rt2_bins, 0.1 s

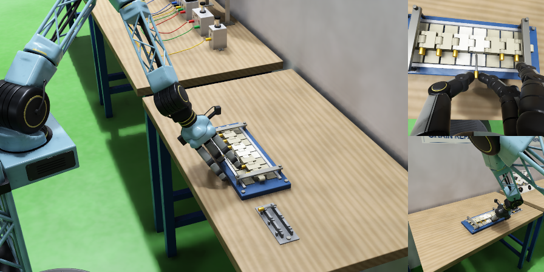R 618 -172 54, 51 -13 -85, -18 -98 4, 6, tips 0 -15 175, 30 95 177, 0 14 177, -30 95 177. Base. Camera -205 -1475 1138, 43 72 -55, 85 -52 -2

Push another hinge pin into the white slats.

0 129 131 127 128 129 126 255 128 128 128 128 128 128 128 128 128 128 128 128 128 128 128
